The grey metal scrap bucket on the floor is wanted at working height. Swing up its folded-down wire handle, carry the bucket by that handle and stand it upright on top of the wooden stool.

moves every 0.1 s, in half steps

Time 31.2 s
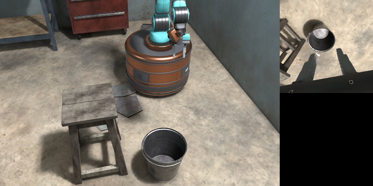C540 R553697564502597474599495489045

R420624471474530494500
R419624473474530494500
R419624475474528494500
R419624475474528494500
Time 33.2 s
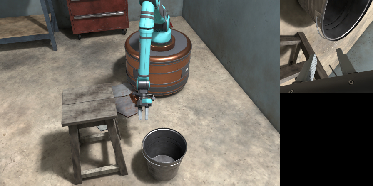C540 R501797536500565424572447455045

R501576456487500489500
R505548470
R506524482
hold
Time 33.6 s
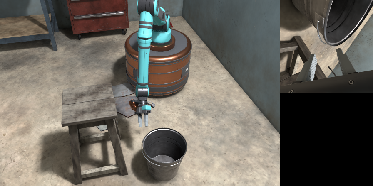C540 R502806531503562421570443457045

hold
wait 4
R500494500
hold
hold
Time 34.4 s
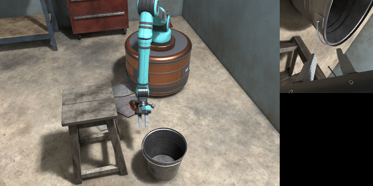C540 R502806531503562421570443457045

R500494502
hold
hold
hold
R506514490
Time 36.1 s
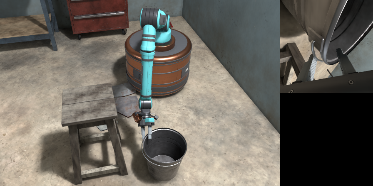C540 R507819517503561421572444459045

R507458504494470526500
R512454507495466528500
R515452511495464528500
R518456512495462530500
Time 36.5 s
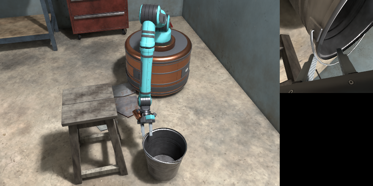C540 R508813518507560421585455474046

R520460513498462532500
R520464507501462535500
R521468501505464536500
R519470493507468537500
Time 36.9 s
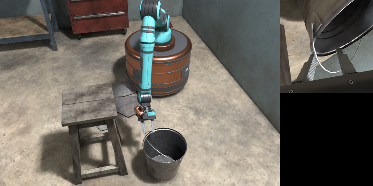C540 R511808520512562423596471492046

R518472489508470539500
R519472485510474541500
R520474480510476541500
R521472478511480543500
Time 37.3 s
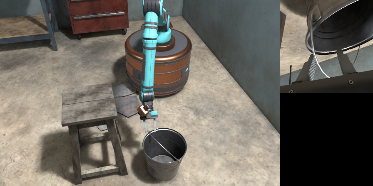C540 R514804518509569428600493506045

R524472473511480545500
R527470470509482545500
R531470469509482545500
R541466467510476541500
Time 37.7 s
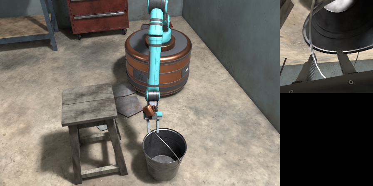C540 R517801514501573432598513515046

R548464463511472536500
R557460457514466531500
R561460456515462527500
R564464451514462523500
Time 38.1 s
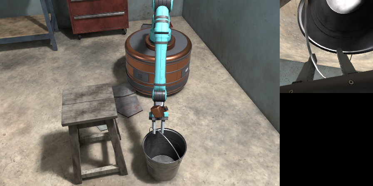C540 R525795507496578437589532534045

R560470454516464521500
R549480459512472515500
R537486468509478512500
R522492480
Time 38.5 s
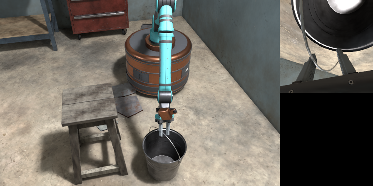C540 R534791500499582443578537550045

hold
hold
hold
hold
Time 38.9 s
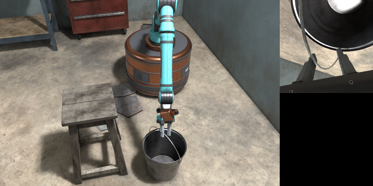C540 R535791499499582443576537553045

hold
R500496500500500500460
R500496500500500500460
R500496500500500500460
R500496502500500500478
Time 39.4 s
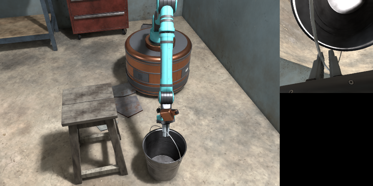C540 R535791498499582443576537553005

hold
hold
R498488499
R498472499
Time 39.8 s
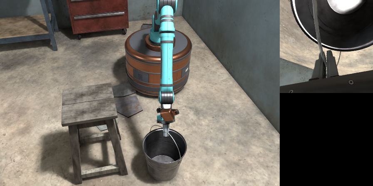C540 R535791499499583444576537554004

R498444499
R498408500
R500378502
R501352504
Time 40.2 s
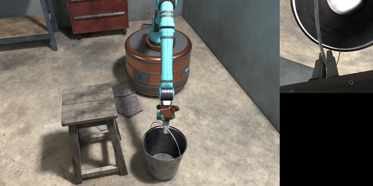C540 R535781498499583444576537553004

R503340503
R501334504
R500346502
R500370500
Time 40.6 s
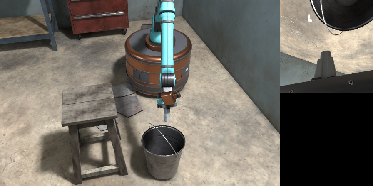C540 R535757499499582443576537553000

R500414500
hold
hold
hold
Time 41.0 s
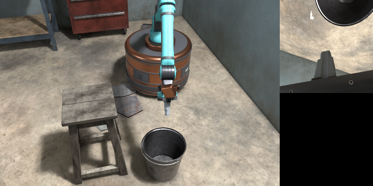C540 R535747498499583444576537553000

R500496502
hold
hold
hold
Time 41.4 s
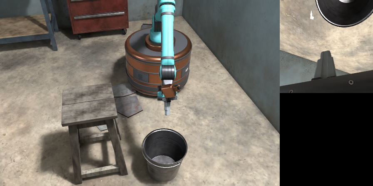C540 R535747499499582443576537553000

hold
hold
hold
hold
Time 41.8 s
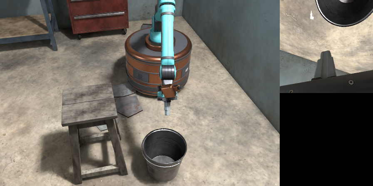C540 R535747499499582443576537553000

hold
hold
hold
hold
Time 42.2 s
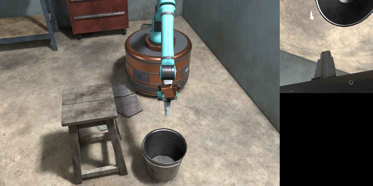C540 R535747499499582443576537553000

hold
hold
hold
R495504505499506496540
R491512513496512493540
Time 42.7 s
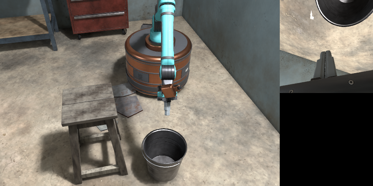C540 R535747499499582443577537553010

R481526521495522487535
R474534529494528483500
R468542535490534478500
R465546540490538476500
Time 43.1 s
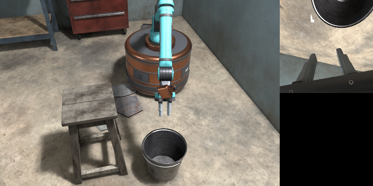C540 R531752502498581441586532540045

R461548543489540474500
R461548543489540474500
R459550543489540472500
R458550546489540472500
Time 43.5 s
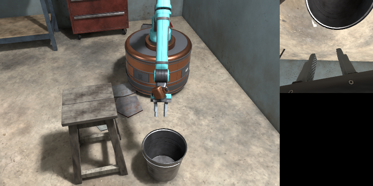C540 R526759508496578437595522522045

R456550546488540470500
R459550548488540470500
R460550547488538470500
R460552545488538468500
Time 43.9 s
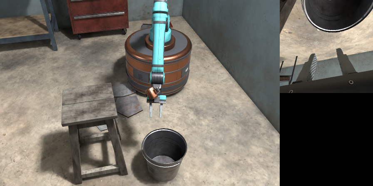C540 R519768516494574433600505497045

R459552548488536468500
R459554548487534466500
R460556547487534466500
R460560547487534464500
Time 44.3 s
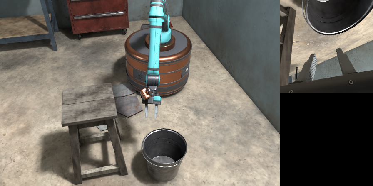C540 R513777523494570429597486478045

R460562545489532464500
R462566545488530462500
R461572541488530462500
R464578536488528462500
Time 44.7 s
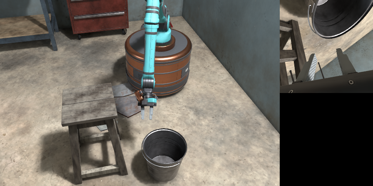C540 R506788530496567426587465464045

R471582524488526462500
R478582512489522466500
R489572497491518471500
R497558488495514479500
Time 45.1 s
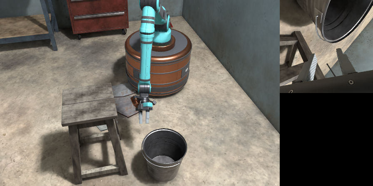C540 R503801532498563422573448456045

R501534487497508486500
R502516493
hold
R500500500
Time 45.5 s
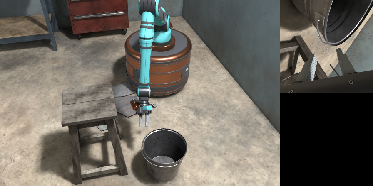C540 R503806531499562421568443454045

hold
hold
R505512488
R511528477
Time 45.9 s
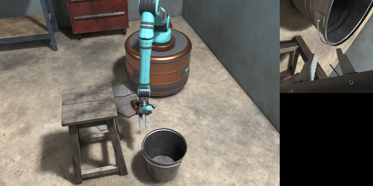C540 R503806530499562421568443454045

R519550460500502500500
R522564449
R523568447
R522562449
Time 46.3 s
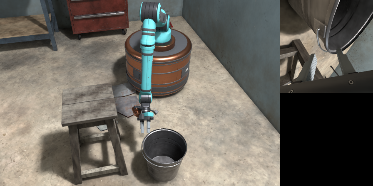C540 R505815523499562422568443454045

R516550457
R512536468498498500500
R505512480
R502488491
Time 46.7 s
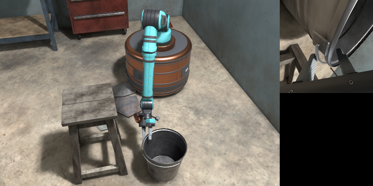C540 R508822517499562421568443454045

R500472498500494506500
R500468500499488513500
R502464501497478521500
R505460505496472526500
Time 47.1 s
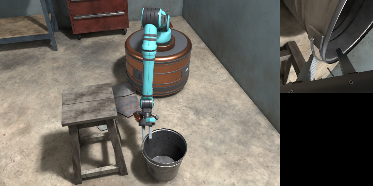C540 R508818517500561421573446458045

R510454508495468528500
R515452509495466530500
R517454510498464532500
R521460511500462531500
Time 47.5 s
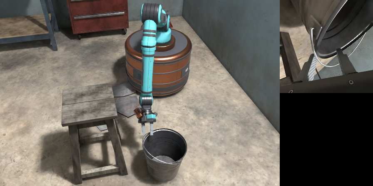C540 R509812518505560420587458474045

R520464507502464532500
R519468501505466534500
R519470493507468537500
R518472489510470539500
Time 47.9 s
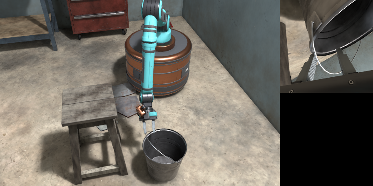C540 R512807519508563423596476490045

R519472485512472540500
R520472482512476540500
R521472478511478543500
R524472473511480543500
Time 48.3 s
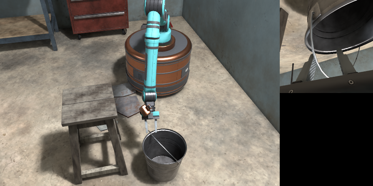C540 R515803516504569428600498503045

R526472471511482543500
R531470467511480543500
R538466463512474538500
R549462459513468534500
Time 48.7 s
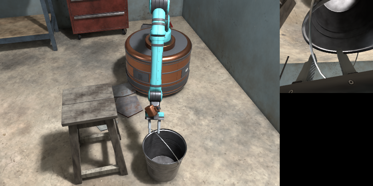C540 R519799511495574432597520515045

R556460453516464529500
R562460451517462525500
R563464449516464523500
R557470450515466519500
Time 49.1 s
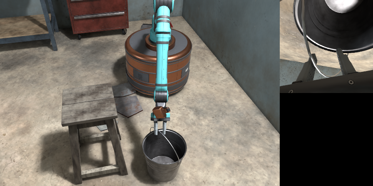C540 R528794504497578438588532535045

R549478457514472515500
R535486466511478512500
R521490478
R512494489
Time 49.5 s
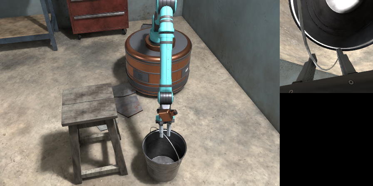C540 R534791498499582443580535549045

hold
hold
hold
R500496500500500500460
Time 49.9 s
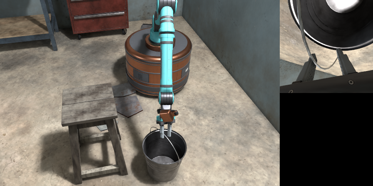C540 R535791497499583444579535550045

R500496500500500500460
R500496500500500500460
R500498502500500500478
hold
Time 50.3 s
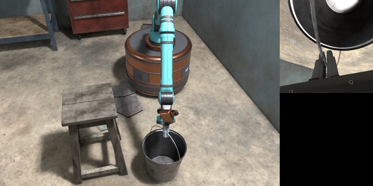C540 R535791497499583444579535550004

hold
R498494500
R496480499
R496460499498502499500
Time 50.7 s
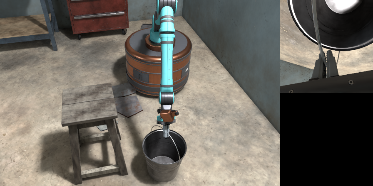C540 R535791497499583444579535550004

R496426499
R500392500
R501360504
R501346504
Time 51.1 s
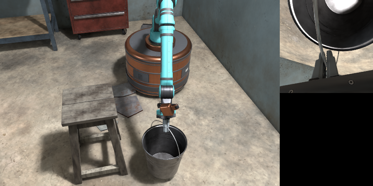C540 R535776497499583444579535550004

R501336504
R500336502
R500336502
R500334502
